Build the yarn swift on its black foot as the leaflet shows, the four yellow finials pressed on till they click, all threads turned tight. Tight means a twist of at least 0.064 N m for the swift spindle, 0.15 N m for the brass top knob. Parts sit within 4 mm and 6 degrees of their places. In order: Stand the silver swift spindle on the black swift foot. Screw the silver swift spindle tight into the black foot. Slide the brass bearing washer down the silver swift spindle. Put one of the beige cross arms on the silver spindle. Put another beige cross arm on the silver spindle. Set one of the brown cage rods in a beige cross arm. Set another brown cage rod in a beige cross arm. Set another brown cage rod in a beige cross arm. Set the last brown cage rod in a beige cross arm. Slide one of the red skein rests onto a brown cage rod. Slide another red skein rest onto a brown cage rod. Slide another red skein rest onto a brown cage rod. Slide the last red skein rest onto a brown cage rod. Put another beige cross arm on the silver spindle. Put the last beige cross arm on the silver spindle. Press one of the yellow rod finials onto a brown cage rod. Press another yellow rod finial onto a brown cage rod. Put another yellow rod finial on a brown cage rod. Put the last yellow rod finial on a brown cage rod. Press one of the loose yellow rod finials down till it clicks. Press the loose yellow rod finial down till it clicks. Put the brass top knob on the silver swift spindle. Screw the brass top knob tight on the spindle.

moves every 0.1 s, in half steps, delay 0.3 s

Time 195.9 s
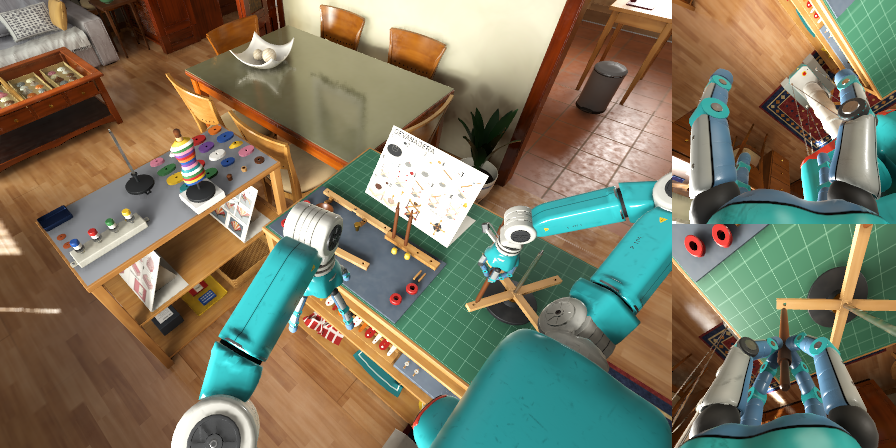C549 R607721389500600500589500454008t500489623i512500623m500510623r490500623e661625367 L493658338500600500568500573126t500573623i573500623m500427623r427500623e465626274

R502502499m501479487
Rm501479487
Rm501479487
Rm502479488
Rm502479488
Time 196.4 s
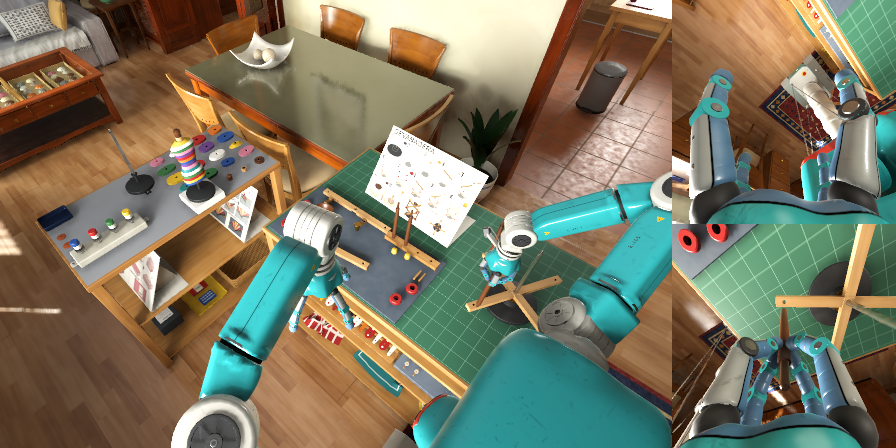C549 R608722389500600500588500453008t500489623i512500623m500510623r490500623e661625368 L493658338500600500568500573126t500573623i573500623m500427623r427500623e465626274

R500504500m502479487
R497508504502502499500m502479487
R496510506m502479487
R496512506501500497500m502479487
R496512506m502479487
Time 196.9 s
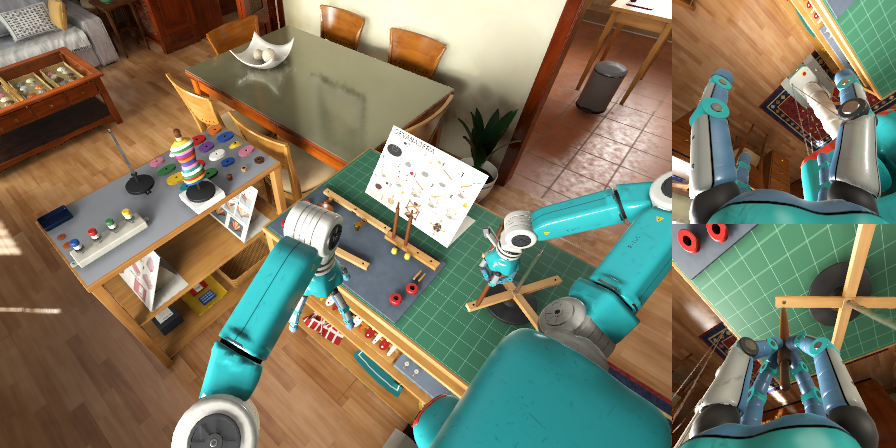C549 R608723389500600500588500453008t500489623i512500623m500510624r490500623e661626368 L493658338500600500568500573126t500573623i573500623m500427623r427500623e465626274

R496512506502500499500m502479487
R498508505m502479487
R501506502m502479487
Rm502479487
R501506497m502479487
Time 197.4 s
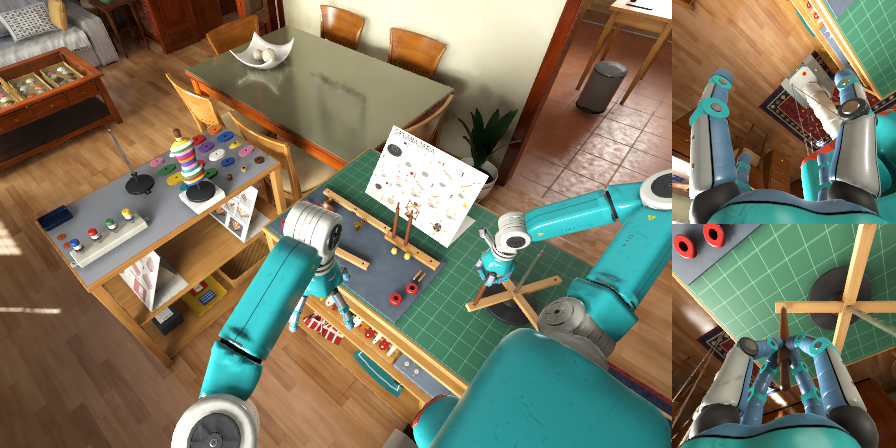C549 R606726391501600501588499453008t500489623i512500623m500510624r490500623e660629371 L493658338500600500568500573126t500573623i573500623m500427623r427500623e465626274

R499506498t501514492m502479487r518500489
R499506498t501514492m502479487
R502506499t501514492m502479487
R502508499t501514492m502479487
R502510499t501514492m502479487
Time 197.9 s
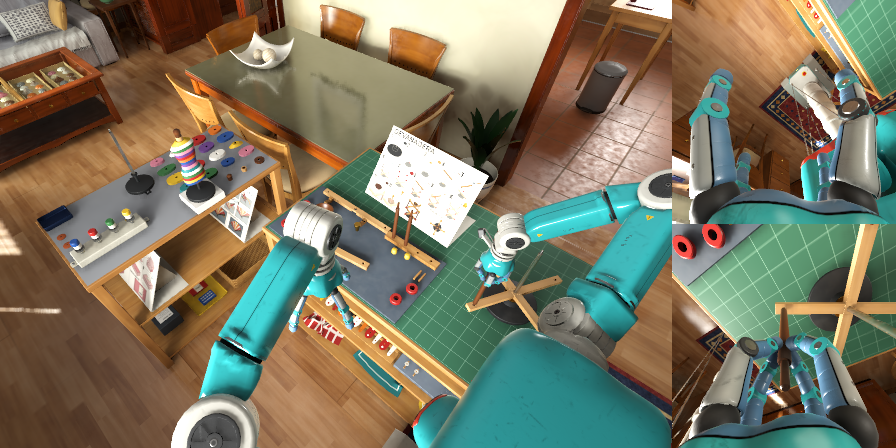C549 R606726391501600501588499453008t500489623i512500623m500510624r490500623e660629372 L493658338500600500568500573126t500573623i573500623m500427623r427500623e465626274

R502512499t501514492m502479487
R500512500t501514492m503479487
R500512500t501514492m503479487
R502510499t501514492m503479487
Rt501514492m503479487
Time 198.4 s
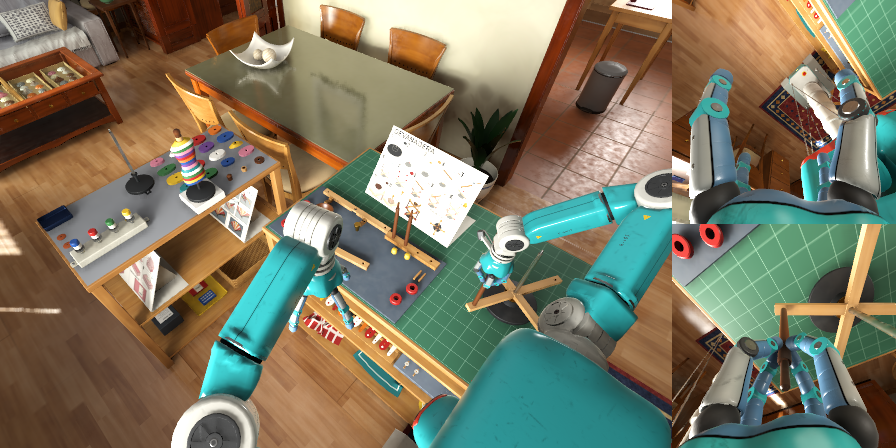C549 R606729391501600501588499453008t500489623i512500623m500510624r490500623e660630373 L493658338500600500568500573126t500573623i573500623m500427623r427500623e465626274

Rt501514492m503479487
Rt501514492m503479487
Rt501514492m503479487
Rt501514492m503479487
Rt501514492m503479487
Rt501514492m503479487
Rt501514492m503479487
Rt500507496i490500495m502489494r509500495
Rt500501500i499500500m500499500r501500500
Rt500499500i501500500m500501500r499500500
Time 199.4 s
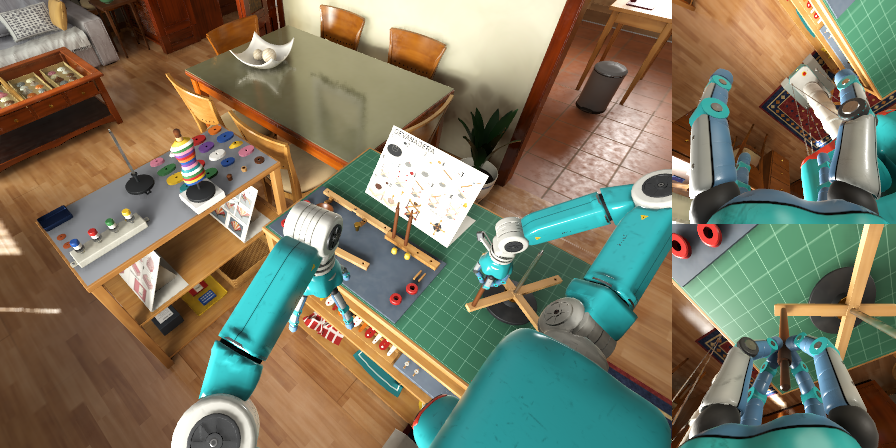C549 R607730391501600501588499453008t500489623i512500623m500510624r490500623e659631374 L493658338500600500568500573126t500573623i573500623m500427623r427500623e465626274

Rt500498500i502500500m500502500r498500500
Ri501500499r499500499
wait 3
R499504498
hold
hold
